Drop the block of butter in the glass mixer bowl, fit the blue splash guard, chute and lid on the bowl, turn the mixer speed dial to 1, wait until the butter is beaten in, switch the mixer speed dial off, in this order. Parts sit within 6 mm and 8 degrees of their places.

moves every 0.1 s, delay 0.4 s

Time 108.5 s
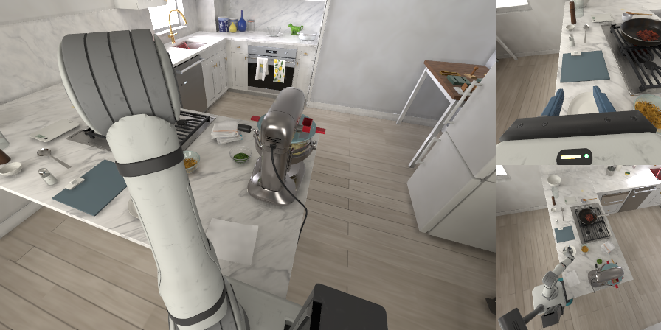C542 R395624384423557528534500594056e466525306 E430542

R487503503
R473507507
R460511511500501500500
R452513513
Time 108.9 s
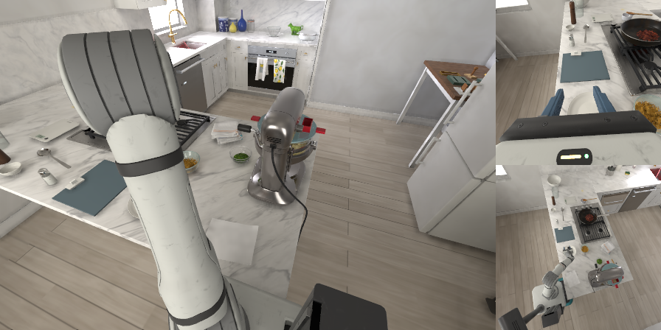C542 R395624384423557528534500594056e466525306 E430542

R448514514
R447514515501501501500
R448514515
R447514514501502500500
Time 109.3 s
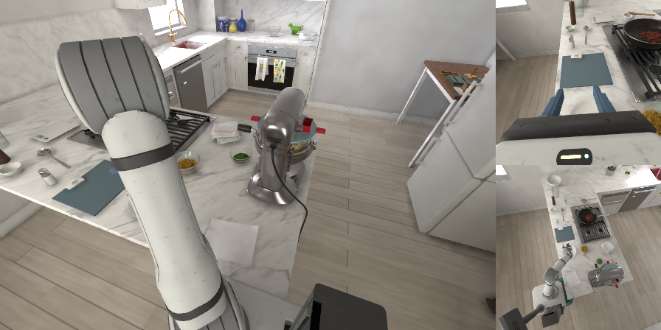C542 R377629388423557528535501594056e458530313 E430542

R447513514
R447513514500501501500
R447514515500501501500
R447514515
